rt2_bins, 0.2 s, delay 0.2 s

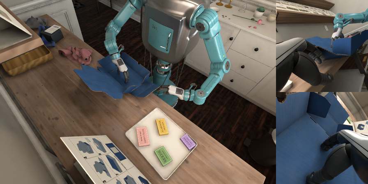R 467 -21 817, 7 0 -100, 14 99 1, 80, tips 15 -1 124, 21 94 126, 4 94 125. L 380 249 830, 16 -72 -68, -57 49 -66, 40, tips 15 -19 124, 21 -73 125, 5 -75 125. Base. Camera 910 531 1575, -45 -41 -80, -70 71 3

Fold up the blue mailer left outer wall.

0 128 128 128 128 128 128 83 128 128 128 128 128 128 128 128 128 136 112 144 134 119 101 167 128 122 127 128 133 128 128 130 128 128 128 128
